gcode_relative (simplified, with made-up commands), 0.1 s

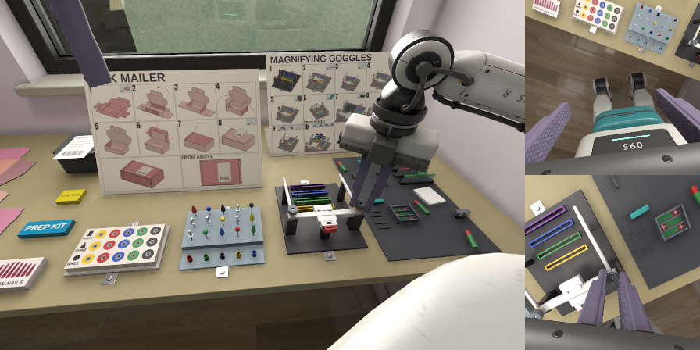R 297 -384 82, 0 0 -100, -90 -43 0, 17. L 304 27 386, 0 0 -100, 0 -100 0, 128. Base. Head -33 40. Camera 141 -47 417, 64 -42 -64, -55 -84 0

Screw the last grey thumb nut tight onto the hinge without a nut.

T1 G91 G1 X0.0 Y0.0 Z0.0 A-0.1 B-0.1 C-12.2 S0.0
